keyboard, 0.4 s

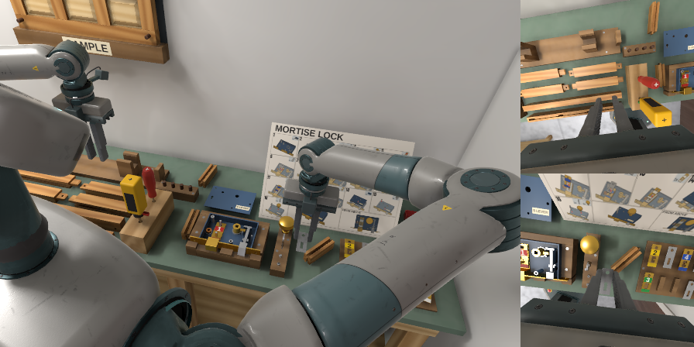R 152 706 608, 0 100 -1, 98 -1 -22, 26. L -411 574 750, 0 100 -1, 98 0 -21, 24. Base. Camera 805, 3 64 77, 100 -5 0

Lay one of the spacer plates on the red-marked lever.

R> a88 w28 x5
